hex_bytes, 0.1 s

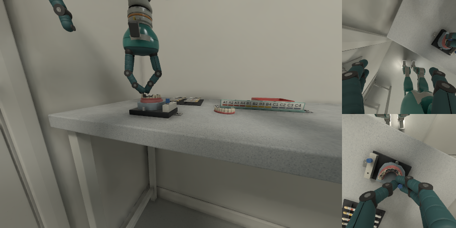R -78 8 329, -1 100 0, -99 -1 -11, 0, tips 0 -10 145, 12 1 144, -12 8 147. L -267 -114 239, 0 100 0, 99 0 10, 126, tips 0 75 145, 12 -74 147, -12 -74 147. Base. Camera 78, 0 24 97, 100 0 0

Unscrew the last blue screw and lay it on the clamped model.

7F37EF8008037FE534FFF800800800800800800800800800800800800800800800000800800800800800800800800800800800800
